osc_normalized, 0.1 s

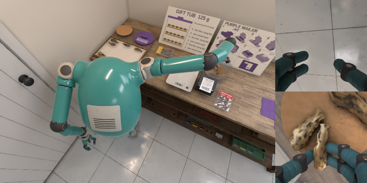R 312 -752 822, 13 -2 -99, -62 78 -10, 15, tips 0 -18 145, 12 15 147, -12 14 147. L -250 251 340, -30 -11 -95, 77 -61 -17, 39, tips 0 29 146, 12 -28 146, -12 -28 146. Base. Camera -454 -212 1678, 51 4 -86, 4 -100 -3

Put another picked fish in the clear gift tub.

[-0.001, -0.004, -0.008, 0.000, 0.000, 0.000, 0.99, 0.000, 0.000, 0.000, 0.000, 0.000, 0.000, 0.000, 0.000, 0.000, 0.000, 0.000, 0.000, 0.000, 0.000, 0.000, 0.37, 0.000, 0.000, 0.000, 0.000, 0.000, 0.000, 0.000, 0.000, 0.000, 0.000, 0.000, 0.000]
